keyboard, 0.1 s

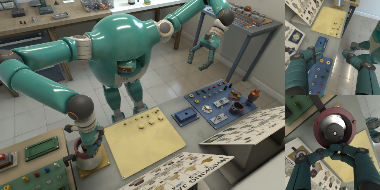R -168 593 293, 0 100 0, 3 0 100, 0, tips 0 -6 127, 12 2 127, -12 2 126. L 265 473 664, -48 76 -43, -67 -1 74, 50, tips 0 34 146, 12 -33 147, -12 -33 147. Base. Camera 709, 1 72 69, 100 -1 0

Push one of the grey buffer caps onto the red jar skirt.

R> d1 r4 L> x1
